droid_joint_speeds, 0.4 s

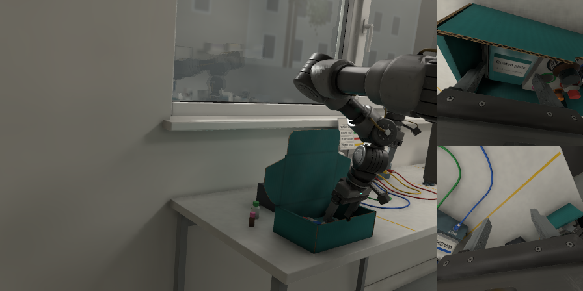R joints 110 45 -117 116 -64 5 102, 490 -280 982, 8 13 -99, -86 52 0, 75. L joints 94 -11 -124 110 -66 -27 -151, 435 1 850, 37 -1 -93, 3 100 0, 90. Torso joints 759. Base. Camera -233 972 1248, 79 -59 -18, -59 -80 7

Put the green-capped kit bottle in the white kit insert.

[0.00, 0.00, 0.00, 0.00, 0.00, 0.00, 0.00, 0.32, 0.41, 0.12, 0.30, 0.27, -0.14, 0.35, 0.14, 0.22, 0.000, 0.000, 0.000, 0.000]
